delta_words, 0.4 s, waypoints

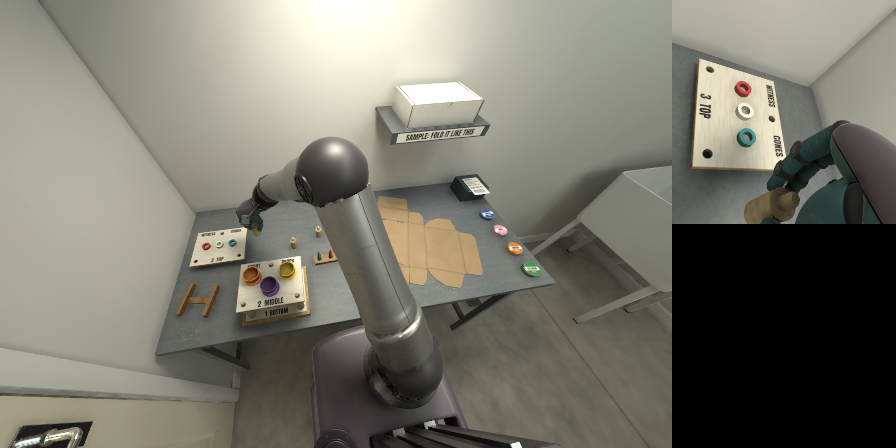R -287 619 491, -1 100 1, -93 -1 37, 19, tips 15 27 124, 24 61 125, 7 61 125, -10 41 57, -22 41 52. Base. Camera 786, 0 78 63, 100 0 0

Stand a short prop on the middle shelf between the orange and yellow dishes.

R right 54 up 23 near 95 tipnear 1 ccw 17 close 14t502513497i499494498m500493497r500502499l501499501 B500500500
